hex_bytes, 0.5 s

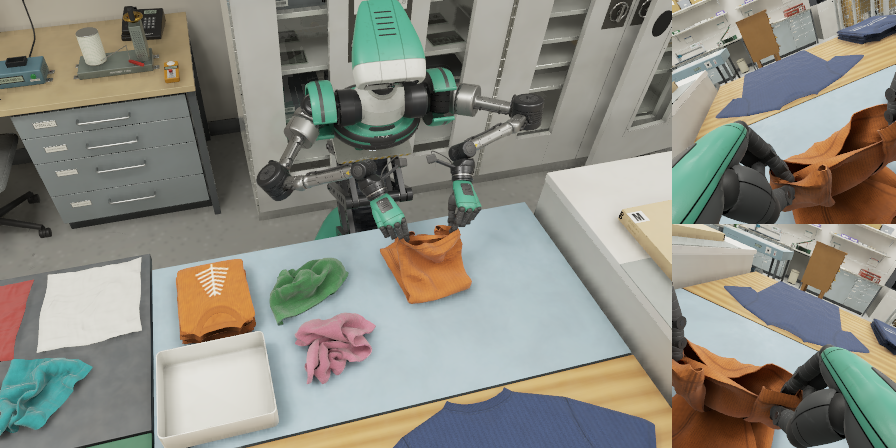R 184 1124 1053, 37 92 -12, 27 -23 -94, 0, tips 17 42 122, 16 57 125, 6 45 63, -10 43 56, -22 42 51. L 321 1127 1089, -24 92 -30, -28 23 93, 0, tips 12 -40 122, 17 -54 124, 7 -45 62, -10 -43 56, -22 -41 51. Base. Camera 2077, 0 71 70, 100 1 0

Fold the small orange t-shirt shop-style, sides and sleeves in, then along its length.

76764A9605D87FC74FFFF8008008008008008008008008008008008008008008007759C2965A298048B7FFF8008008007FF80D7FE800800800800800800800800800800800800
